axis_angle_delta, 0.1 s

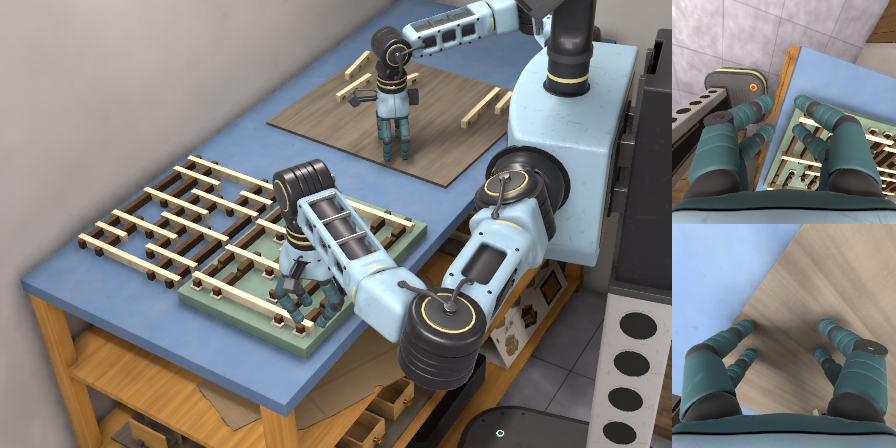R 437 -319 822, 1 0 -100, 44 -90 0, 66, tips 18 -39 131, 19 43 131, -19 43 131, -19 -40 131. L 342 331 945, 1 -1 -100, 100 6 1, 20, tips 19 18 131, 19 -18 131, -19 -18 131, -19 18 131. Base. Camera -127 1309 1911, 32 -73 -60, -93 -36 -6

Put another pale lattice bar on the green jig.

right position: 0.3 3.3 -0.5; rotation: 0.13 0.25 -0.96 1.1; gripper: 6.7; thumb: 0.0 -0.3 0.0; index: 0.0 -0.1 0.0; middle: 0.0 -0.1 0.0; ring: 0.0 -0.1 0.0
left position: 0.1 0.0 0.0; thumb: 0.0 -0.1 0.0; index: 0.0 0.0 0.0; middle: 0.0 0.1 0.0; ring: 0.0 0.0 0.0
base: 0.0 0.0 0.0
